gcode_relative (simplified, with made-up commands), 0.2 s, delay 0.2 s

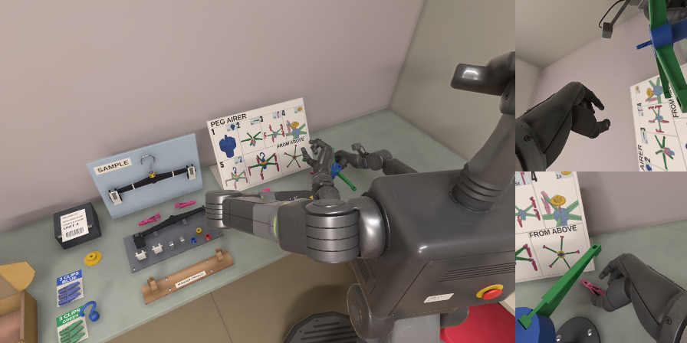R 597 -27 842, 5 68 -73, 100 -8 0, 21, tips 15 21 125, 15 72 125, 6 43 74, -10 41 66, -21 39 59. L 487 114 1059, 90 44 -2, -40 79 -46, 10, tips 15 -29 124, 15 -65 126, 6 -43 74, -10 -40 66, -21 -39 60. Base. Camera -302 406 1709, 72 -11 -68, -14 -99 1

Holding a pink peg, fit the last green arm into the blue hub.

T1 G91 G1 X0.9 Y3.6 Z-10.1 A0.0 B0.0 C0.0 S21.0
T2 G91 G1 X0.0 Y0.0 Z0.0 A0.0 B0.0 C0.0 S10.6
